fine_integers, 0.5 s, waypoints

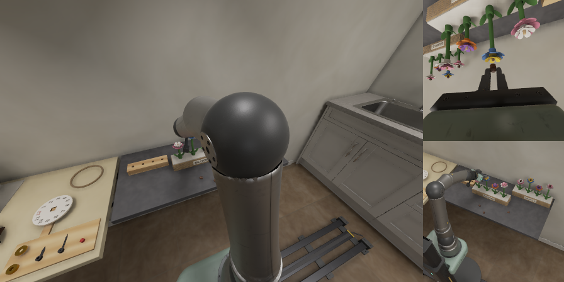R 611 10 251, 76 -23 -60, 29 96 0, 13. Base. Camera 12 120 665, 73 -27 -63, -35 -94 0
61143,1002,25124,3230,21992,-1660,1268,0,0,0

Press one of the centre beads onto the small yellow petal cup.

61638,782,25011,3679,24937,-1230,617,1,-62,0
